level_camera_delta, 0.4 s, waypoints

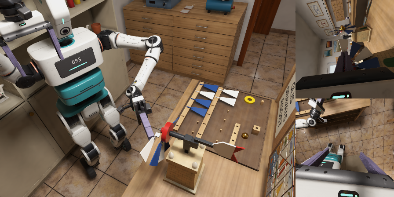R -408 372 597, 0 100 0, -75 0 -66, 128. L -35 621 442, 30 -1 -95, 3 100 0, 4. Base. Camera 888, -5 69 72, 100 8 0

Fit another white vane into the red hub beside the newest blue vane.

L503500499500500500497 B500500500
